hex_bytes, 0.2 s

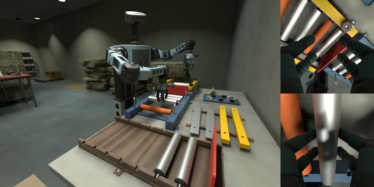R 157 316 891, 0 100 0, -51 0 -86, 29, tips 18 -22 130, 19 23 130, -19 23 130, -19 -22 130. L 450 119 1206, 0 100 0, 16 0 -99, 40, tips 19 28 131, 19 -28 131, -19 -28 131, -19 27 131. Base. Camera 379, -1 28 96, 100 3 0

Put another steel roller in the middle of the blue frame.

8097F58807FF7FB7E3E01800800800800800800800800800800800800800800800800800800A46800800800800800800800800800800800800800800800
